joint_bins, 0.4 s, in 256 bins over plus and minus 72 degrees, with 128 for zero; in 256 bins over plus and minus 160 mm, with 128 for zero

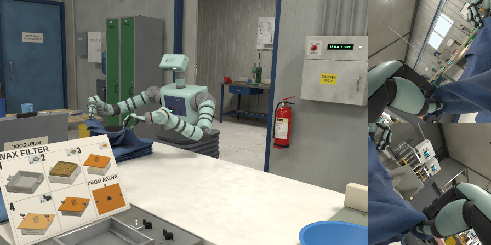R joints 59 48 -24 87 96 -42 -16, 682 -140 996, 49 45 -75, 47 59 66, 1, tips 13 29 106, 19 42 106, 5 43 106. L joints 54 41 -9 87 94 -55 -17, 679 171 994, 50 -44 -74, -48 57 -66, 0, tips 13 -30 105, 18 -43 106, 1 -41 106. Torso joints 175. Base. Camera 1838 1620 1386, -73 -66 -19, -67 74 3

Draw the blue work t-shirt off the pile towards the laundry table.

125 134 129 141 121 129 138 0 128 128 128 128 128 128 128 128 128 124 133 129 141 123 128 138 0 128 128 128 128 128 128 128 128 128 128 128 128 128
